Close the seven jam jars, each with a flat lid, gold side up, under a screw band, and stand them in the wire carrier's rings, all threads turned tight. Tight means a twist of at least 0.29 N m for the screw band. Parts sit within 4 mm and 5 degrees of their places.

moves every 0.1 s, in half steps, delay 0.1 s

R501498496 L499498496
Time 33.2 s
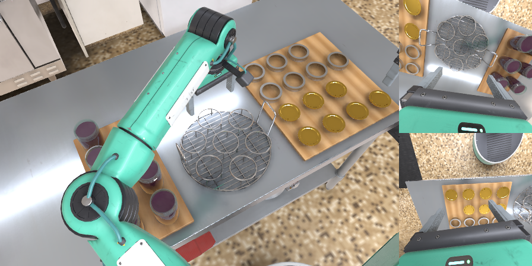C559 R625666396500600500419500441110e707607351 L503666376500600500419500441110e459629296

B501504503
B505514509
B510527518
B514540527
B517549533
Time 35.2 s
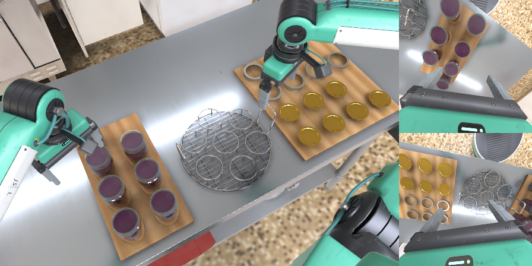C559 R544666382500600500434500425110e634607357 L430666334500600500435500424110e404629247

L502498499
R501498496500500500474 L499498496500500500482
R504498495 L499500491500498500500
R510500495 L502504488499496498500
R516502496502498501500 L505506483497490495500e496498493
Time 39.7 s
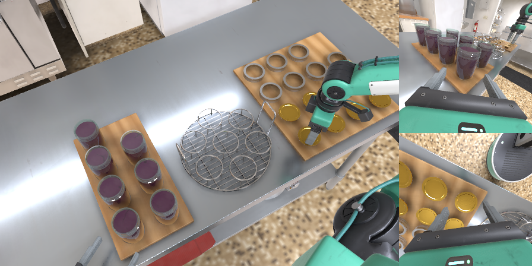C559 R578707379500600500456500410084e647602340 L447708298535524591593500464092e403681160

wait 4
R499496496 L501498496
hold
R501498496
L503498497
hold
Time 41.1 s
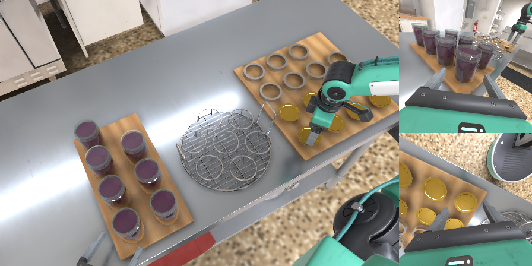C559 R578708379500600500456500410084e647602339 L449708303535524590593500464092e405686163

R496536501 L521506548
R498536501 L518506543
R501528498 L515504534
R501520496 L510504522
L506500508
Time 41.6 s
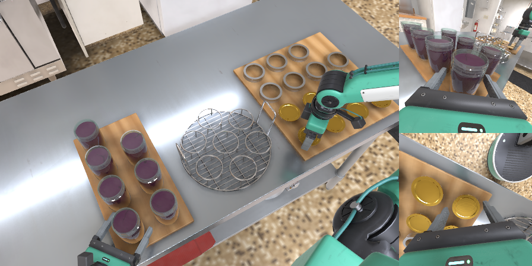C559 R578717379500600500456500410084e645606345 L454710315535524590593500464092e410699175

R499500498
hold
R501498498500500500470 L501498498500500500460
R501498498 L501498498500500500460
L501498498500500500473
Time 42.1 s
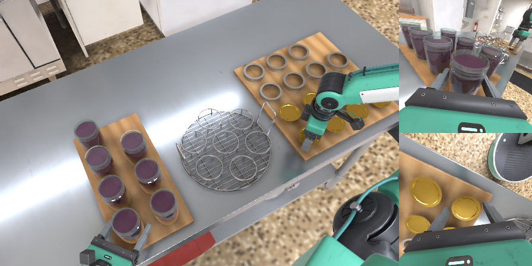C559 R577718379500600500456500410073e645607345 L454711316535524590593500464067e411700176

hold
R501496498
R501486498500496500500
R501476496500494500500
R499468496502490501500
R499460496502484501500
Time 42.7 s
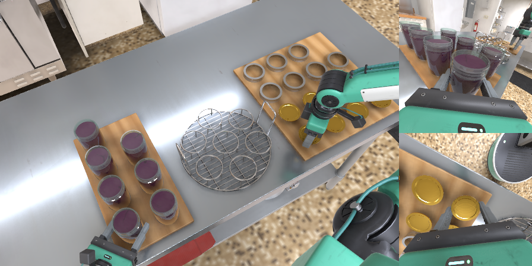C559 R577715379500600500458500409066e645606344 L454711316535524590593500464066e411700176

R495452494500476500500
R492446491498472499500
R491444489501468498500
R490444491500464500500
R487444488500462500500
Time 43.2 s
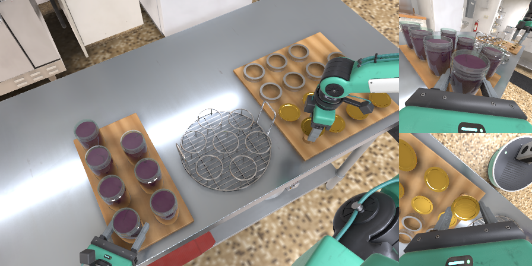C559 R576703378500600500480500402066e647601339 L454711316535524590593500464066e411700176

R483444487500462500500
R478448483500462500500
R473454479500462500500
R466462473500462500500e503520511
R461470471500464500500
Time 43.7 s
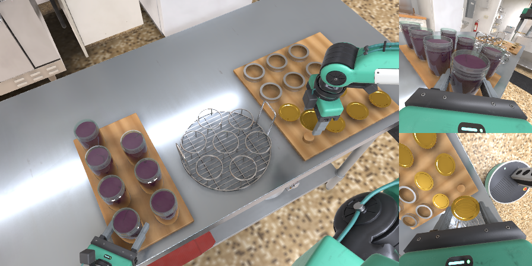C559 R571689375500600500516500401066e649600335 L454711316535524590593500464066e411700176

R457476470500464500500
R454480467500462500500
R454486467500462500500
R454490467500462500500
R454492465500462500500
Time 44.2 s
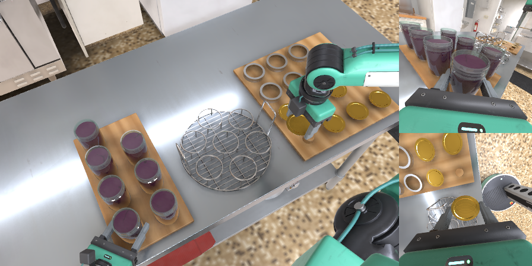C559 R559683367500600500549500413066e647607343 L454711316535524590593500464066e411700176

R454494465500464500500
R452496466500462500500
R452498466500462500500
R454498467500462500500
R454498467500464500500
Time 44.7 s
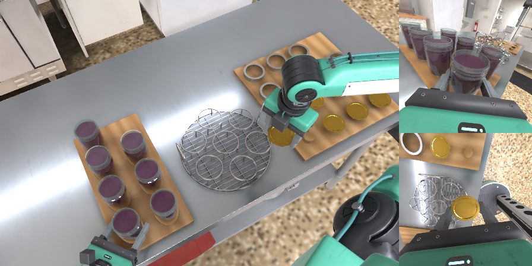C559 R545682358500600500576500435066e639624358 L454711316535524590593500464066e411700176

R452498466500462500500
R452500466500462500500e406624555
R454500467500462500500e409586545 Le496496501
R452500465500462500500e413550538
R452500466500464500500e421528534
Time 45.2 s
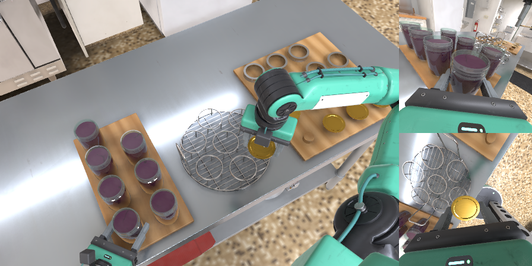C559 R533682350500600500594500466066e618654373 L454711316535524590593500464066e411700176

R452500466500464500500e424512531
R452502466500462500500e424502529
R454502467500462500500e428494524
R454500467500462500500e430490523
R452500466499464502500e432482519
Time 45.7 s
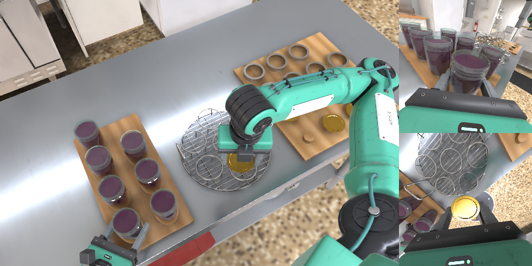C559 R519682341501600500600499501066e597657381 L454711316535524590593500464066e410700176

R452502465499464502500e432478517
R454502467500462500500e433472515
R454502467500462500500e435468514
R452502466499464502500e433470507
R452502466499462502500e432484504
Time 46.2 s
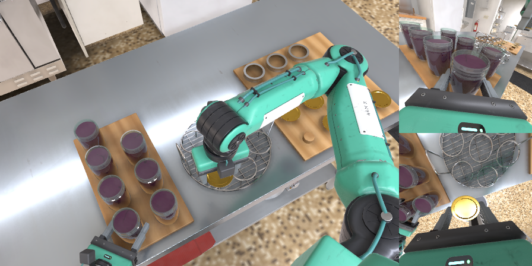C559 R506683332501600500593499536066e578651386 L454711316535524590593500464066e410700176

R454502467500462500500e430484502
R454504467500462500500e433478500
R452502466499464502500
R454504467498464501500
R454504467500462500500
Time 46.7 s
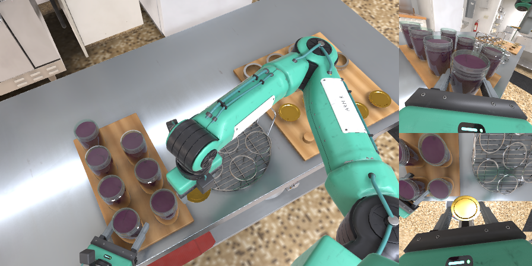C559 R493685324500600500575500566066e560646386 L454711316535524590593500464066e411700176

R454504467500462500500
R453504469500464500500
R453504469499464502500
R456504468499464502500
R457504468500466500500
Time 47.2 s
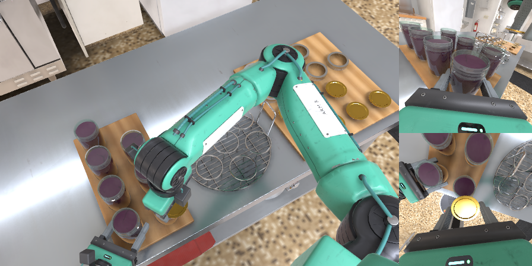C559 R480686315500600500548500588066e542648382 L454711316535524590593500464066e411700176

R459502471500470500500
R464502474499476502500
R473502479499484502500
R479502485500488500500
R486500490
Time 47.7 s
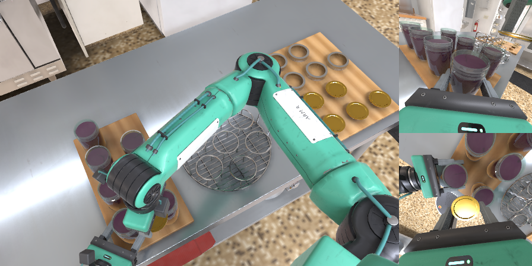C559 R469687308500600500524500597066e529649378 L454711315535524590593500464066e411700176

R494498494500498500500
hold
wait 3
R502500499
R504500499
hold
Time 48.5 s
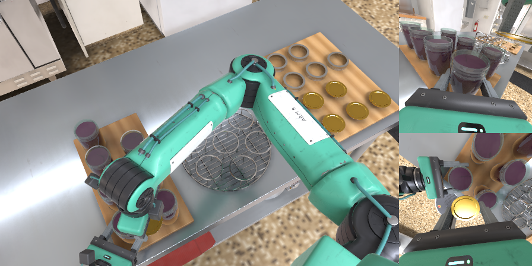C559 R467688307501600500521500598066e527649376 L454711315535524590593500464066e411700176

hold
R500498500
R487500502
R470504503501498502500
R452510506
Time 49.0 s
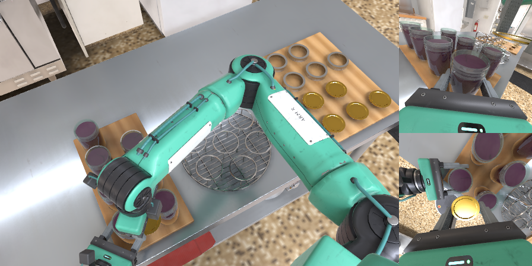C559 R465688307500600500521500598066e526649376 L454711315535524590593500464066e411700176

R443514508
R449524510
R460532507e483510488
R478532504
R491524501
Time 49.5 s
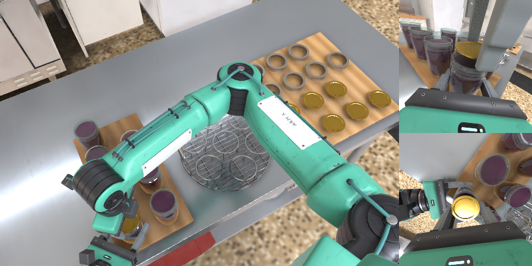C559 R452695309500600500520500598066e520651373 L454711315535524590593500464066e411700176

R500516500
R500514500498500501519
hold
hold
hold
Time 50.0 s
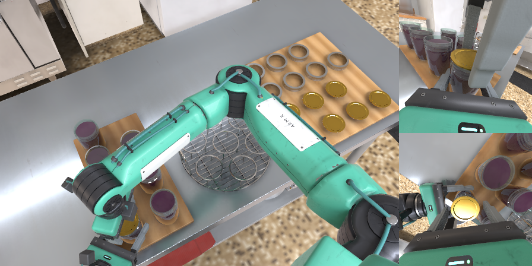C559 R451698310500600501520499598085e520652372 L454711315535524590593500464066e411700176

R505492497
R503474497500504500500
R507454504500506500500
R527446527500512500500
R553448554500518500500
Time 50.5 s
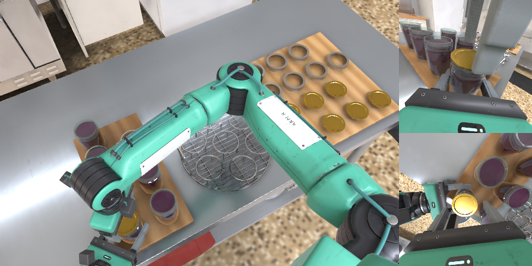C559 R453692311500600500524500597085e520650373 L454711315535524590593500464066e411700176

R569458569500522500500
R573464575500524500500e596476542
R573468577500526500500e602456537
R573470577500526500500e604456530
R573472575500526500500e608474524
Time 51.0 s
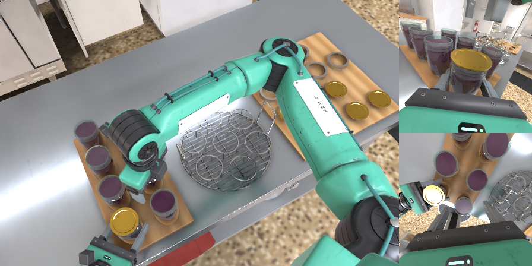C559 R470682330499600500544500590085e542642383 L454711315535524590593500464066e410700176

R573474575500526500500
R573478577501526498500
R573480577501526498500
R575482577500526500500
R573486577500526500500
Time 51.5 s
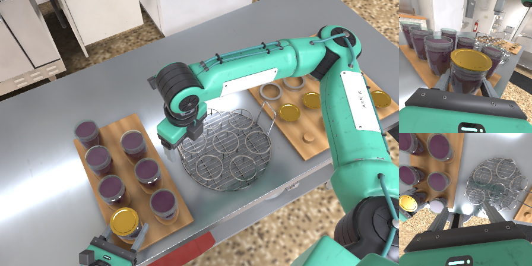C559 R490676352499600500565500576085e572639387 L454711315535524590593500464066e410700176

R573488577501526498500e596494487
R573490577501526498500e591494484
R573492577500526500500e586498478
R573496577500526500500e580502476
R574496579500526500500e573500474
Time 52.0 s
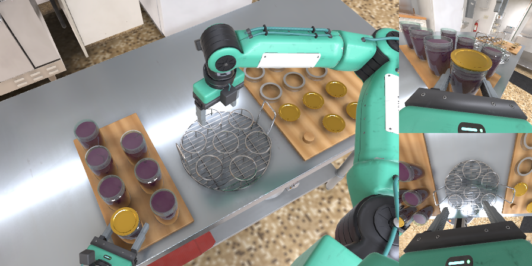C559 R509673373499600500582501558085e598638383 L454711315535524590593500464066e410700176

R572498578500526500500
R573498577500526500500
R573498577501526498500
R571498576502526499500
R571500576502526501500
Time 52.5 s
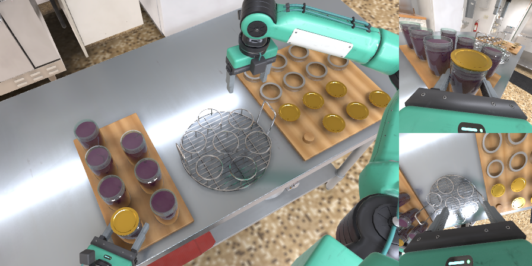C559 R529673396500600499593500536085e617638375 L454711315535524590593500464066e410699176

R573510577502526501500
R570522573500526500500
R563538567500526500500
R555556561502526499500
R544576549502526499500
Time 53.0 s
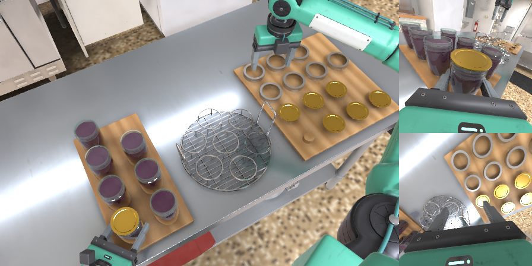C559 R547680416499600500599501512085e627638369 L454711315535524590593500464066e410699176

R530590532500526500500
R518596518500524500500
R508594509502520501500
R502574501502514501500
R501552498502508501500
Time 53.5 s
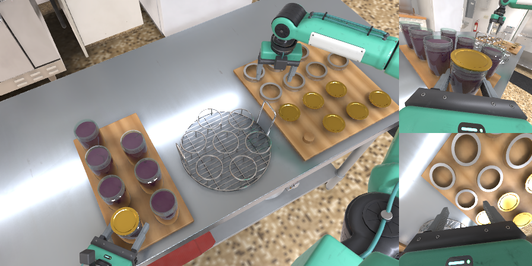C559 R553705423500600500600500491085e629640368 L454711315535524590593500464066e410699176

R501524498
R501506496
hold
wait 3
R499496498
R497494497
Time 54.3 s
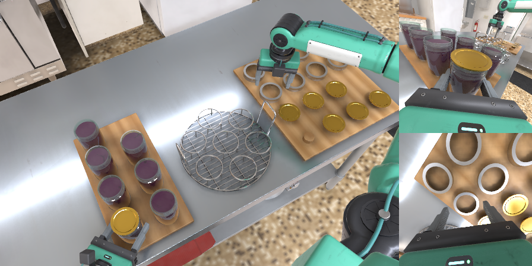C559 R553710423499600500599501488085e629640368 L454711315535524590593500464066e410699176

hold
hold
hold
R502512494
R502526492500502500500
R502536492
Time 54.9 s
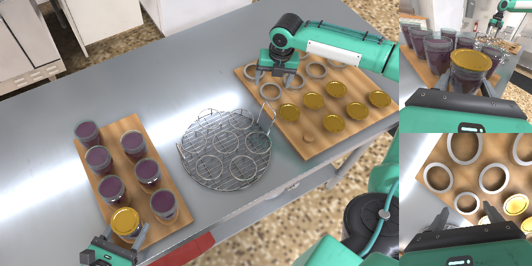C559 R553711423499600500599501488085e628641368 L454711315535524590593500464066e410699176

R502536494
R502528494
R499520496
R499510498
hold
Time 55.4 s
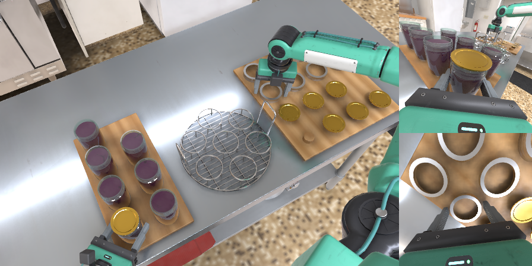C559 R553720422499600500599501488085e628642369 L454711315535524590593500464066e410699176

hold
R501498496500500500475
hold
hold
R501496498
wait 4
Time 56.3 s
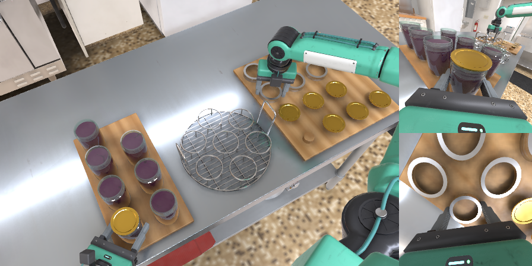C559 R553720422500600500599500488072e628642369 L454711315535524590593500464066e410699176

R501494498
R501474498500496500500
R501450496500490500500
R501424496500482500500
R499404496500476500500
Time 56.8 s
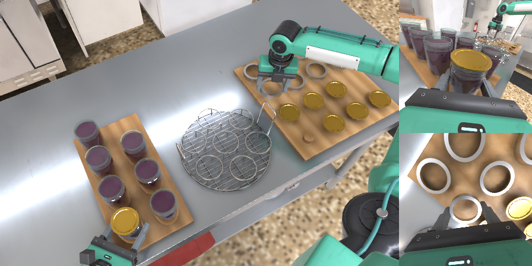C559 R554713422499600500600501493072e628641368 L454711315535524590593500464066e410699176

R497394491501470498500
R492396485501466498500
R476408468500466500500
R462422447500466500500
R448444430500464500500
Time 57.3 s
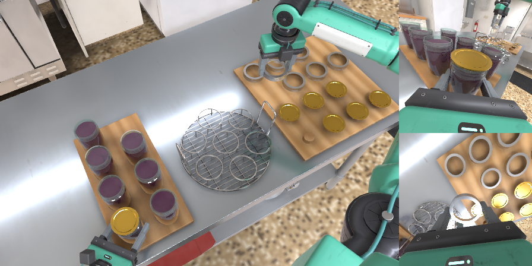C559 R550687417500600500598500522072e630639367 L454711315535524590593500464066e410699176

R438464421500464500500
R435480418498464499500e471500520 Le498498501
R434490415498466499500
R434494415500466500500
R434498413500464500500
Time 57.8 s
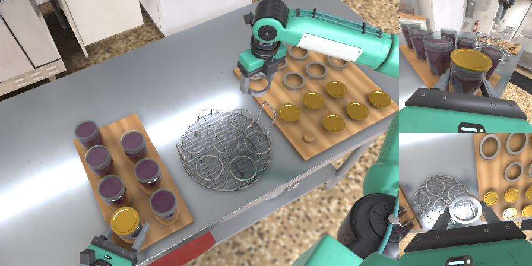C559 R533680396500600500585500553072e624639371 L454711316535524590593500464066e410699176

R434498415500466500500
R434498415500466500500e440502532
R434500415500464500500e432500532
R434500413498464499500e426502532
R434502413498466499500
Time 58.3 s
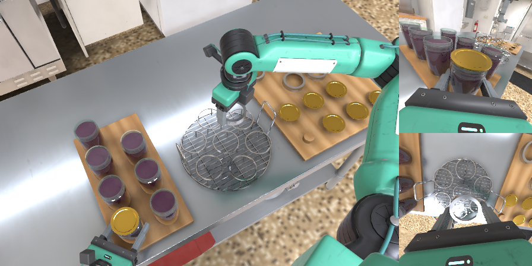C559 R515680373500600501563499578072e609640379 L454711316535524590593500464066e410699176

R434502415499466502500
R434502415499464502500
R434504415500464500500
R434506415500466500500e393504515
R434506415500466500500e389500508
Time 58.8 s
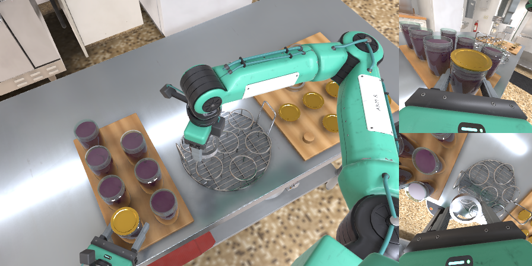C559 R497682350500600500534500594072e584642386 L454711316535524590593500464066e410700176

R435506418500464500500
R434508415500464500500
R436510416499466502500
R435508418499466502500
R437508420500468500500
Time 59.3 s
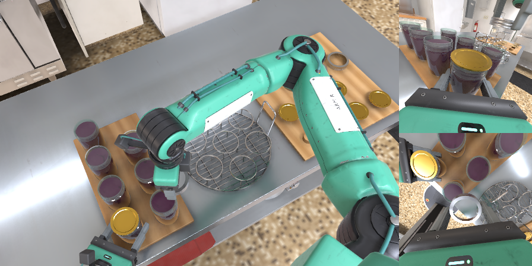C559 R479684328500600500502500600072e554643385 L454711316535524590593500464066e410699176

R442508424500472500500e402500472
R454506438499480502500
R469502457499490502500
R486500479
R498500493500498500500
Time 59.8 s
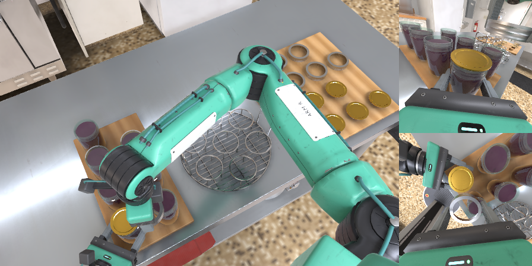C559 R466686312500600500483500598072e530644379 L454711315535524590593500464066e410699176

hold
hold
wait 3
R504500501
hold
hold
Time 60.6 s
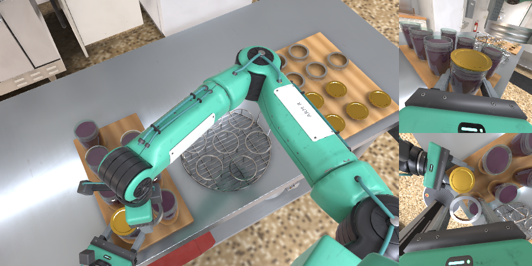C559 R466686312500600500482500598072e530644378 L454711315535524590593500464066e410699176

hold
R483502495498500506500
R462508493497500510500
R449516491498500512500
R445522489498500514500
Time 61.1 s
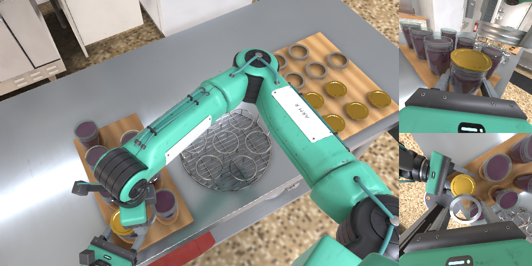C559 R461688311496600499482500598072e528645378 L454711315535524590593500464066e411699176

R459524492498500514500
R474524496498500514500
R489518497
R498512499
R499506498
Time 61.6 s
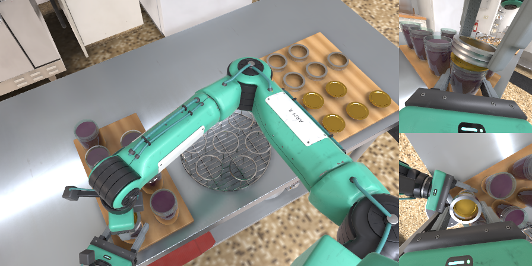C559 R452694309486599497482500598072e526650376 L454711315535524590593500464066e410699176

R497502497
R497502497501500498500
R500504500502500494500
R500504500501500490500
R500506500502500486500
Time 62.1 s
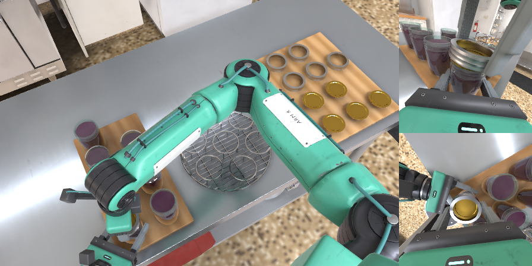C559 R452695309490599498482500598072e524650375 L454711315535524590593500464066e410699176

R502506499502500486500
R504508499502500488500
R504508501
R504510501
R504510499498500499500
